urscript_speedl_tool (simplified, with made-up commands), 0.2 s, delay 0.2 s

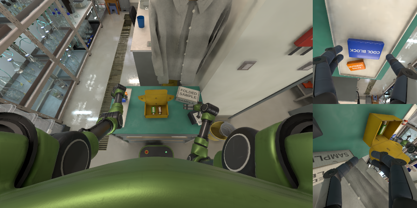R 254 796 380, -65 65 40, -76 -55 -34, 30, tips 0 -24 146, 12 23 147, -12 23 147. L -364 924 529, 0 98 18, -100 0 -3, 103, tips 0 60 146, 12 -60 147, -12 -60 147. Base. Head 0 63. Camera 966, 0 89 45, 100 0 0

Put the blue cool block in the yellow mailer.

right: speedl(in_tool([0.001, 0.001, -0.001, 0.00, 0.00, 0.00]), a=5)
right: rq_move(194)
right: set_thumb([0.000, 0.000, 0.000])
right: set_index([0.000, 0.000, 0.000])
right: set_middle([0.000, 0.000, 0.000])
left: speedl(in_tool([-0.001, -0.001, 0.003, 0.00, 0.00, 0.00]), a=5)
left: rq_move(47)
left: set_thumb([0.000, 0.000, 0.000])
left: set_index([0.000, 0.000, 0.000])
left: set_middle([0.000, 0.000, 0.000])
set_base([0.000, 0.000, 0.00])
set_head([0.00, 0.00])
